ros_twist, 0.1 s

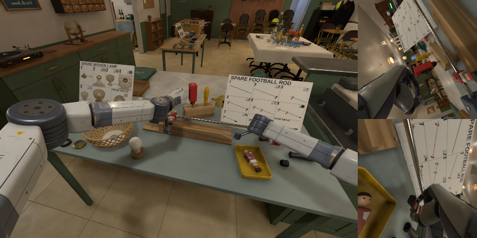R 662 -413 72, -9 -64 -76, 99 -14 0, 12, tips 15 27 124, 16 65 126, 6 44 64, -10 42 57, -21 40 51. L 794 48 215, 90 29 -31, -32 95 -5, 0, tips 17 -35 106, 19 -54 108, 7 -44 66, -10 -42 59, -22 -41 53. Base. Head 2 38. Camera 136 3 596, 79 3 -62, 4 -100 0

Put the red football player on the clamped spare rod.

right_twist: {linear: {x: -0.002, y: -0.038, z: 0.104}, angular: {x: -0.01, y: -0.01, z: 0.38}}
right_gripper: {position: 0.000}
right_thumb: {thumb_x: 0.000, thumb_y: 0.000, thumb_z: 0.000}
right_index: {index_x: 0.000, index_y: 0.000, index_z: 0.000}
right_middle: {middle_x: 0.000, middle_y: 0.000, middle_z: 0.000}
right_ring: {ring_x: 0.000, ring_y: 0.000, ring_z: 0.000}
right_little: {little_x: 0.000, little_y: 0.000, little_z: 0.000}
left_twist: {linear: {x: 0.000, y: 0.000, z: 0.000}, angular: {x: 0.00, y: 0.00, z: 0.00}}
left_gripper: {position: 0.000}
left_thumb: {thumb_x: 0.000, thumb_y: 0.000, thumb_z: 0.000}
left_index: {index_x: 0.000, index_y: 0.000, index_z: 0.000}
left_middle: {middle_x: 0.000, middle_y: 0.000, middle_z: 0.000}
left_ring: {ring_x: 0.000, ring_y: 0.000, ring_z: 0.000}
left_little: {little_x: 0.000, little_y: 0.000, little_z: 0.000}
cmd_vel: {linear: {x: 0.000, y: 0.000}, angular: {z: 0.00}}
head: {pan: 0.00, tilt: 0.00}
